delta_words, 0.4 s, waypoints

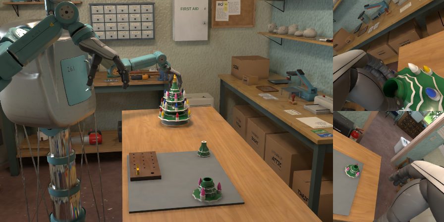R -180 206 1035, 0 100 0, 96 0 -26, 96, tips 15 -12 123, 21 106 124, 4 106 125. L 45 462 2133, 1 100 0, -76 1 -65, 36, tips 15 -20 124, 24 -71 125, 6 -72 125. Base. Camera 619, 0 28 96, 100 2 0

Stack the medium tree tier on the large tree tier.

R right 0 L right 1 down 9 near 1 close 15t502473492i498514496m500511497 B500500500
